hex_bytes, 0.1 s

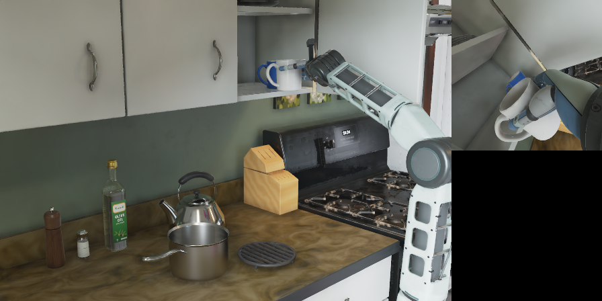R 202 113 1694, -78 13 61, 61 0 79, 72, tips 12 -3 105, 17 82 106, 3 81 105, -11 81 102, -23 78 91. Camera 679, 0 22 98, 100 1 0

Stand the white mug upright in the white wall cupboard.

8197FE8008008008004A7800800800800800800800800800800800800800800800
